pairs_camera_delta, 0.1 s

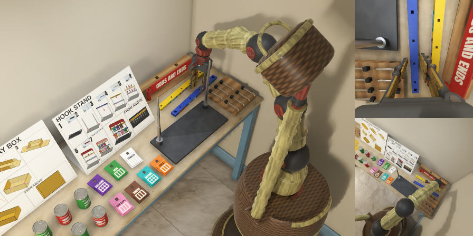R 104 -160 1970, -8 69 72, -78 -50 39, 38. Base. Camera 1481, 1 -63 -78

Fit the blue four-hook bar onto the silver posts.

position x=-2 y=+14 z=+15 rotation rx=+0.1 ry=-0.1 rz=+0.1 grip=-5 | base forward=+0 left=+0 turn_left=+0.0
